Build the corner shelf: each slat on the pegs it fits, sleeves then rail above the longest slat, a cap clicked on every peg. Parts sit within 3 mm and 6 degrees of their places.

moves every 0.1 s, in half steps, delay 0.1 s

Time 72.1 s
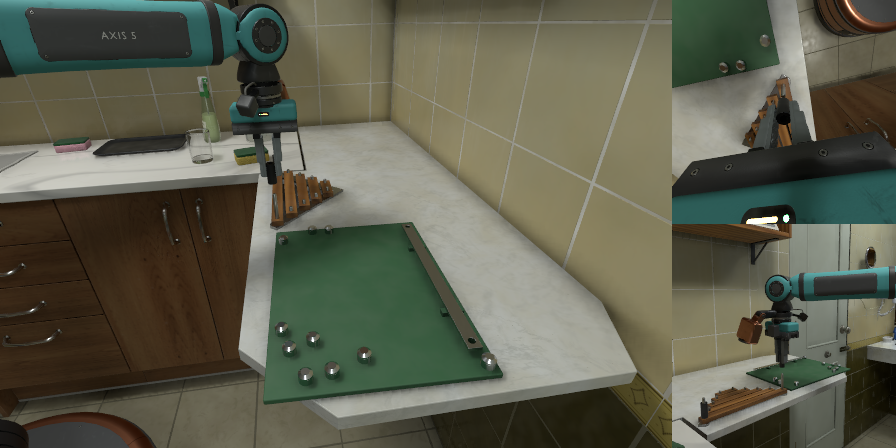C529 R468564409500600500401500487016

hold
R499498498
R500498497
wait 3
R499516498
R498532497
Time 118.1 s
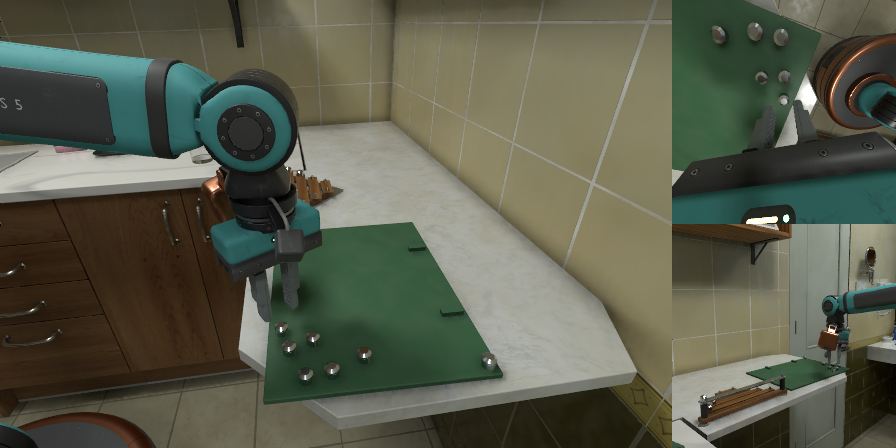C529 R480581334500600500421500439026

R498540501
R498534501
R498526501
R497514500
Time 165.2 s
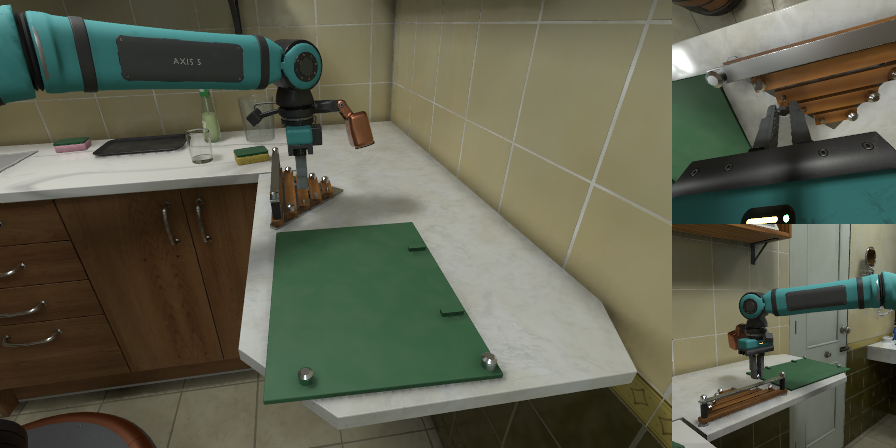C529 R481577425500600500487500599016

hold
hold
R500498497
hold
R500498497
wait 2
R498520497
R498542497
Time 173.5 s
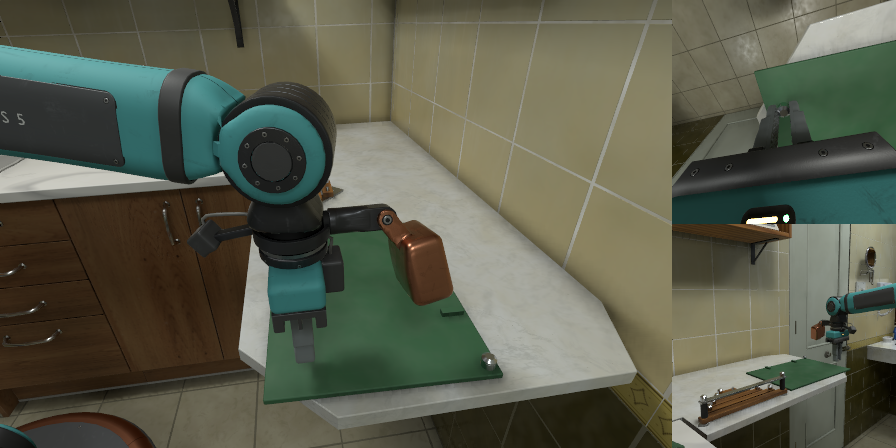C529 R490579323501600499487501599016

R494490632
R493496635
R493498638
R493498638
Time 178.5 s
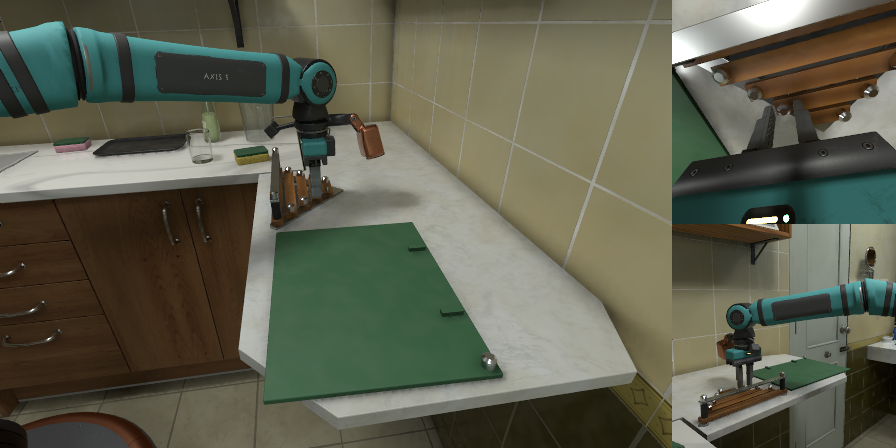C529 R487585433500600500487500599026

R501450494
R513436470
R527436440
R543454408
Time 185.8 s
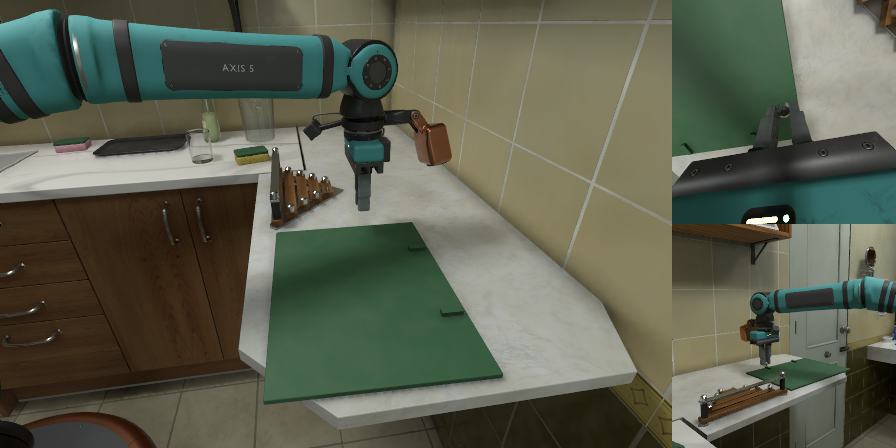C529 R508577403500600499487501599016

R446498628
R445498626
R446498625
R450498617
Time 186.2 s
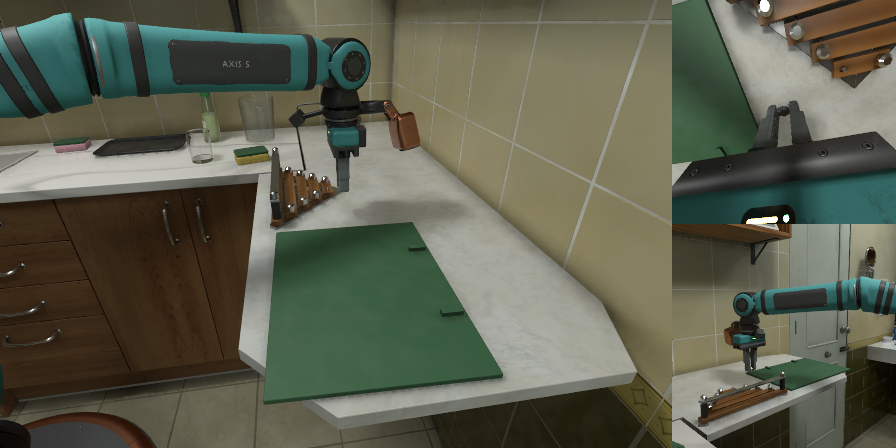C529 R500577424500600499487501599016

R457498600
R468498571
R482498539
R492496516
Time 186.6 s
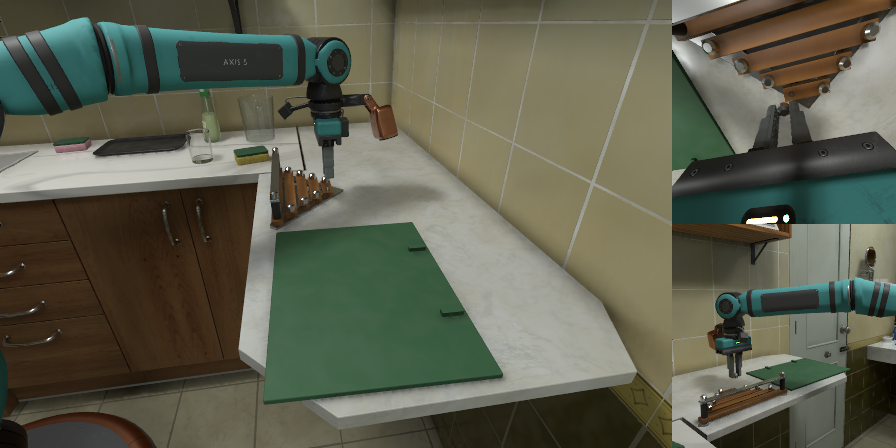C529 R493577440500600499487501599016

hold
hold
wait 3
R499498496
R501498494
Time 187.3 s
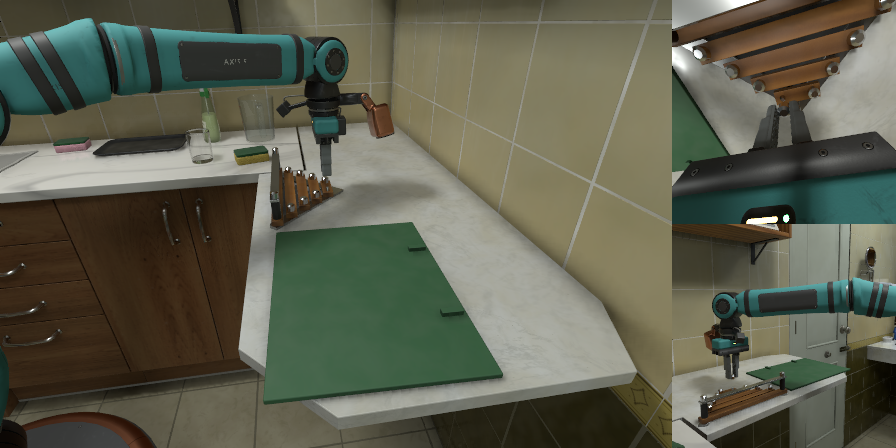C529 R493577442500600500487500599016

hold
hold
hold
R497520500
R497542500
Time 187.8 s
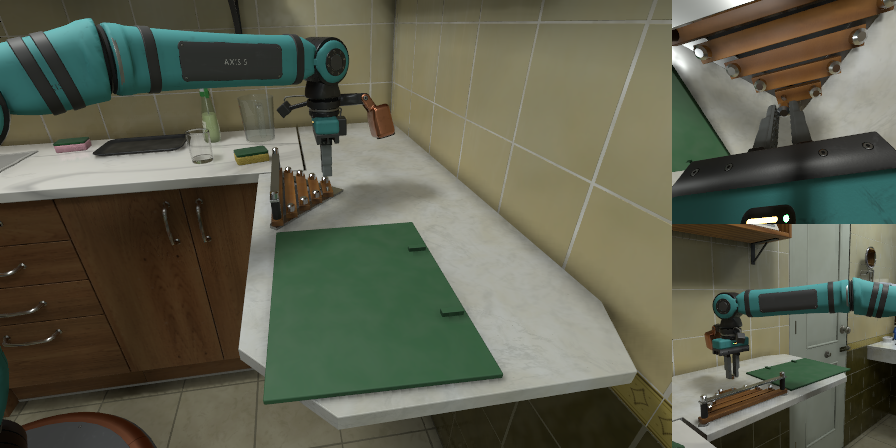C529 R493577441500600500487500599016

R497550500
R499540498
R499530498
R498524497
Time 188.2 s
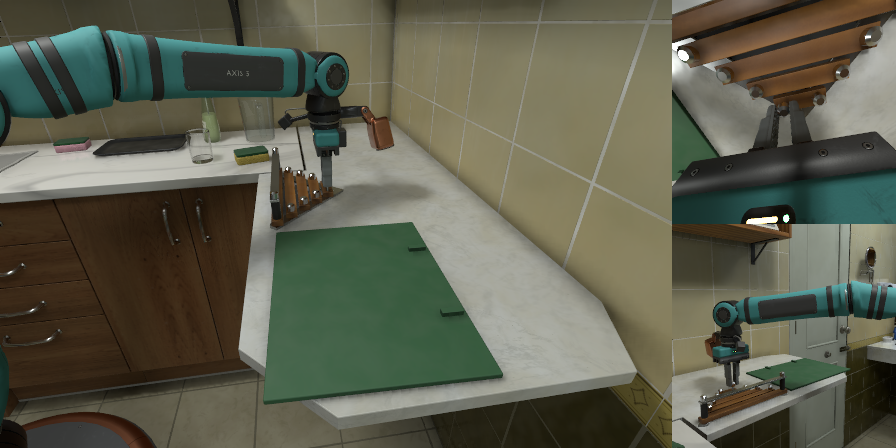C529 R493584441500600500487500599016

R498518497
R499508498
R499500498
R499494498
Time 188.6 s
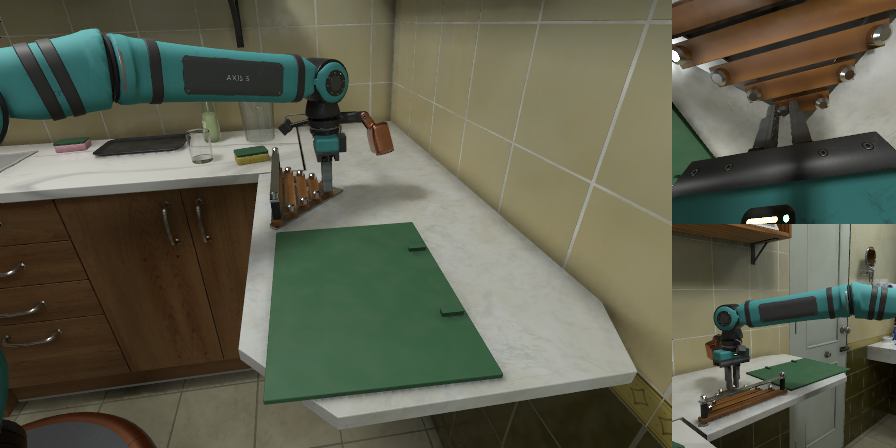C529 R493586441500600500487500599016

R499492498
hold
hold
R499492498502500499514
hold
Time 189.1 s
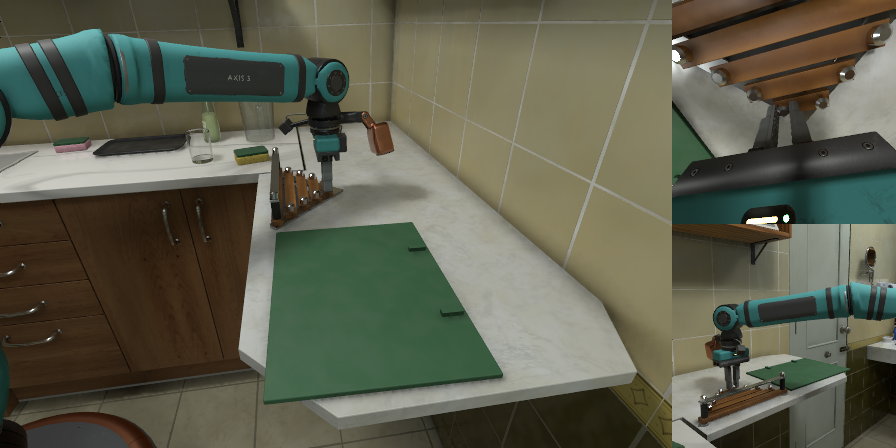C529 R493586441500600500487500599016

R498492497
hold
R499494498
R499472498
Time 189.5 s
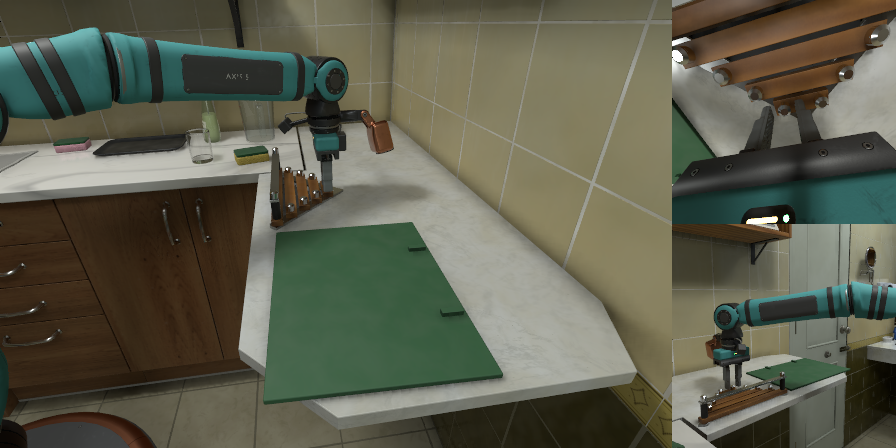C529 R493585441500600500487500599030

R499442498
R499406496
R499382488
R504380462
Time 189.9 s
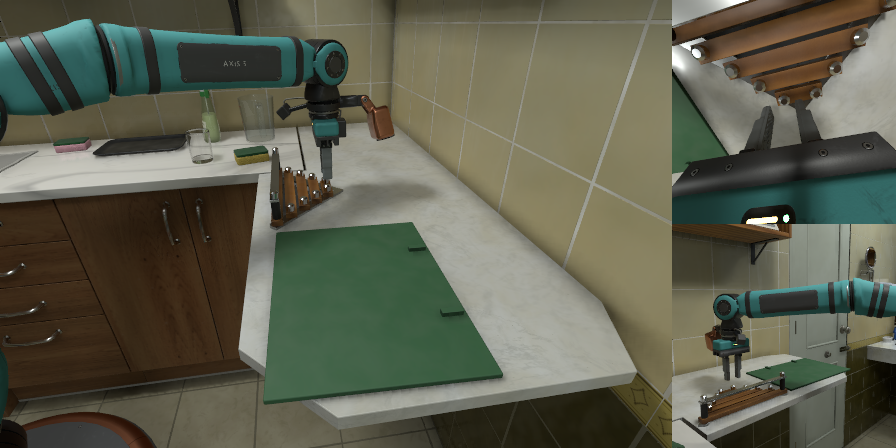C529 R493570440500600501487500599030

R510390433
R517410402
R520430383
R521444372
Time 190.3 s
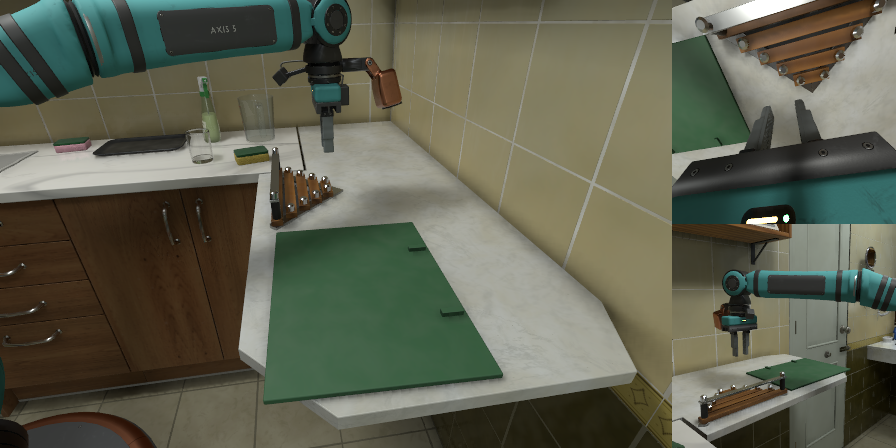C529 R495557428500600501487499599030

R520452370
R518460384
R515466406
R510478440
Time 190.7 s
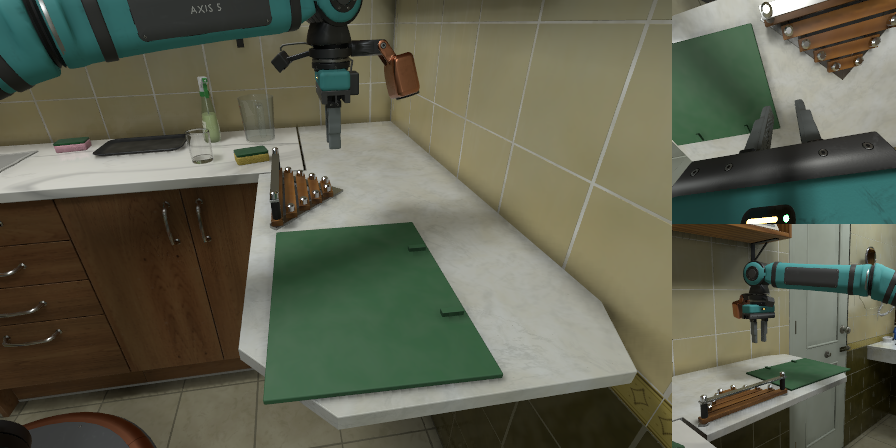C529 R499550408500600501487499599030

R504488469497500500500
hold
hold
hold
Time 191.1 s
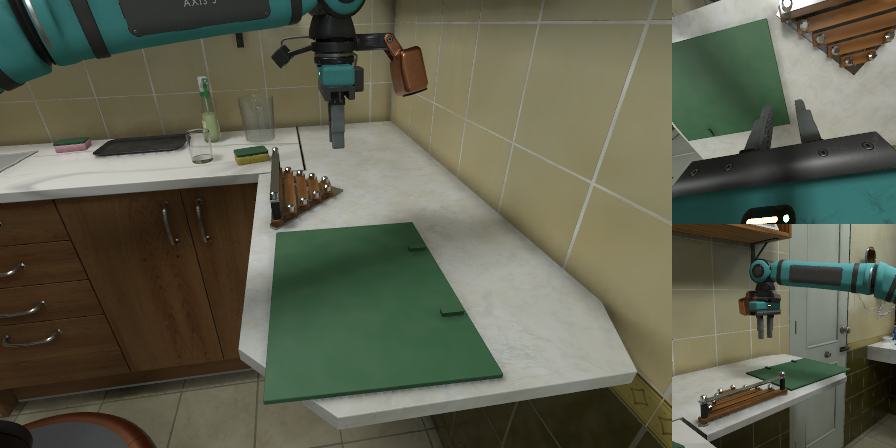C529 R500549404500600500487500599030

R497498500
hold
hold
R496498501
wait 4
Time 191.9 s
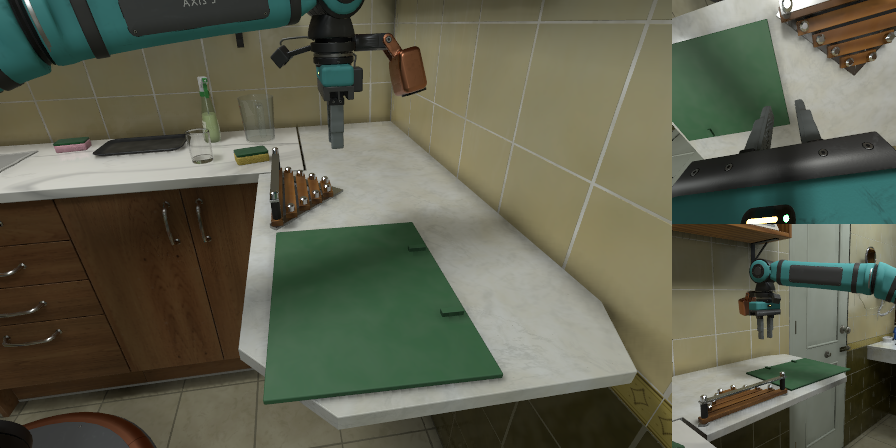C529 R499549404500600500487500599030

hold
hold
hold
hold
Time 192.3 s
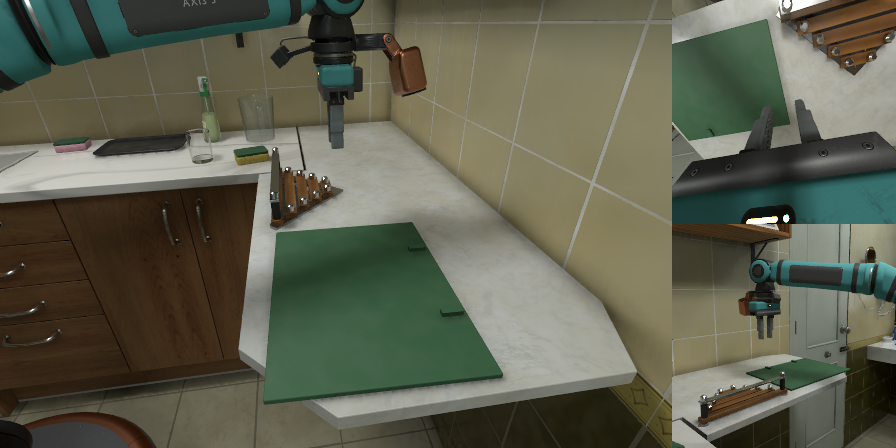C529 R499549404500600500487500599030

hold
hold
hold
hold
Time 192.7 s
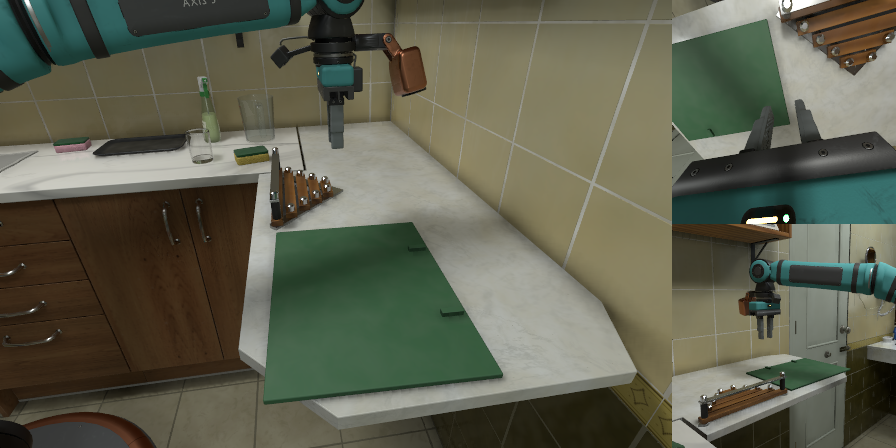C529 R499549404500600500487500599030

done
